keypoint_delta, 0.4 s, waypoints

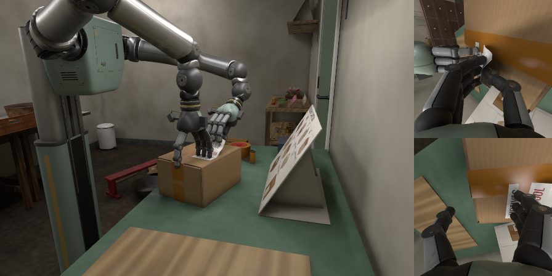R -55 274 790, -2 100 -3, 58 3 81, 109, tips 0 -64 145, 23 63 147, 0 63 146, -23 63 146. L 22 249 907, -46 62 -63, 36 78 51, 0, tips 0 7 145, 23 -3 145, 0 -8 148, -23 -3 145. Base. Camera 427, -1 26 97, 100 3 0

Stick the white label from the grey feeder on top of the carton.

R501503501498496501494502493t500500500i500500500m500500500r500501500 L499501501505503501502496496t500505500i500495500m500497499r500495500 B500500500
